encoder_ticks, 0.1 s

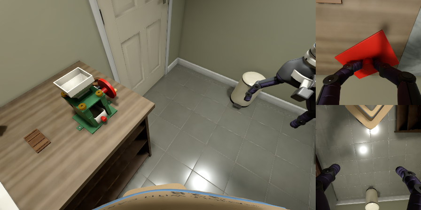R joints 150 53 -128 136 -75 31 127, 270 -333 257, 0 0 -100, 78 62 0, 104, tips 0 -61 146, 0 60 147. L joints 101 64 -115 66 -68 -3 54, 421 623 108, 17 22 -96, -78 62 0, 16, tips 0 16 146, 0 -17 146. Torso joints 592. Base. Camera 89 -8 572, 59 -8 -80, -13 -99 0
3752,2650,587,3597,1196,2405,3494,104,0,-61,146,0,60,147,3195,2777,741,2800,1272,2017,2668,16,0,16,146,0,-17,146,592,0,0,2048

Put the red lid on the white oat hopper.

3752,2650,587,3598,1196,2404,3495,104,0,-60,146,0,60,147,3252,2766,774,2911,1183,1995,2722,1,0,1,139,0,5,137,592,0,0,2048
